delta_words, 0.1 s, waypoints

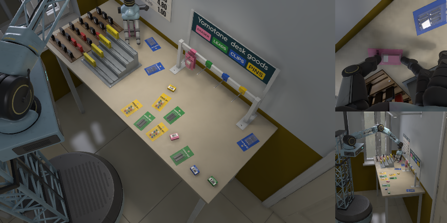R -157 1220 1255, 1 100 -4, 12 -4 -99, 52, tips 0 -39 176, 30 122 159, 0 37 178, -30 122 160. Base. Camera 2087, 3 86 50, 100 -4 0

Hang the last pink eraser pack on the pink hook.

R right 2 up 39 near 10 tipaway 0 close 17t500510498i500490508m500487497r500490508 B500500500
